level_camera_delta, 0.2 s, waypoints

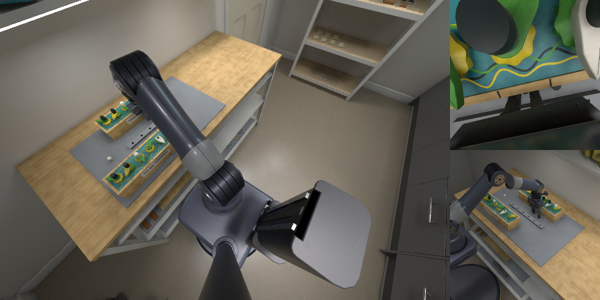R -423 650 556, 0 100 0, 54 0 84, 18. Base. Camera 674, 0 88 47, 100 0 0

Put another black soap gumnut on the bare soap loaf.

R510470480500499500496 B500500500
